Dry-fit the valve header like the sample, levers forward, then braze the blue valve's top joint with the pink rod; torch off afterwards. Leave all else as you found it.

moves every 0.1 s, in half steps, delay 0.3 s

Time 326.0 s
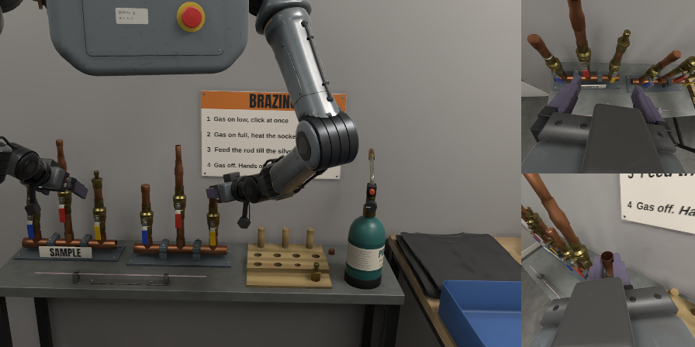C518 R469623580439534572576500565020e531556471 L376617557514562577598500482094e363558428

R501508498498500496500
R500504500498500496514
hold
R501502498498500499500
hold
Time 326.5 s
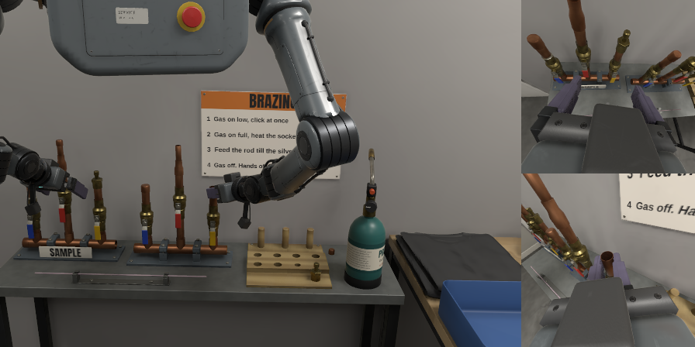C518 R469624580439534572576500565020e531556471 L376617557514562577598500482094e363558428

R500502500
hold
hold
hold
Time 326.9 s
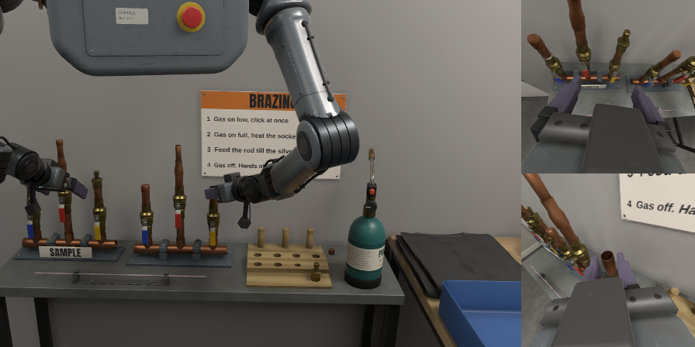C518 R469624580439535571576500565034e531556471 L376617557514562577598500482094e363558428

R518498485498502499500
R538498471495504497514
R562516465484508491500
R579534468475514488500
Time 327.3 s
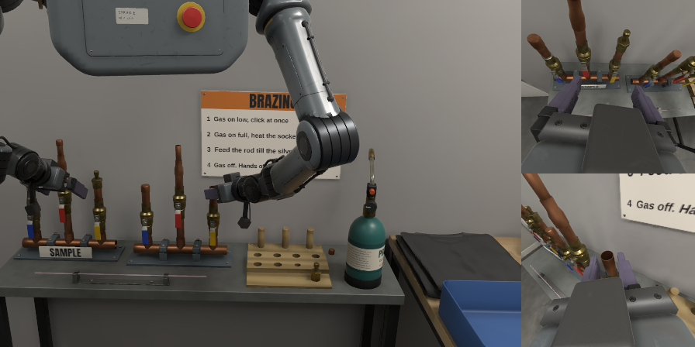C518 R470624579440535572576500564034e532555470 L376617557514562577598500482094e363558428

R584542471470516487500
R582544472470516487500
R581544473471516485500
R582544472471516485500
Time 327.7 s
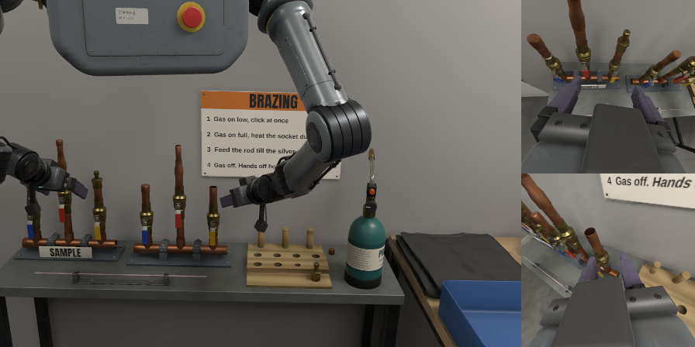C518 R486630572450552569582504557048e536548464 L376617557514562577598500482094e363558428

R581544473471516485500
R582544472469516486500
R582544472469518486500
R583542473470518484500
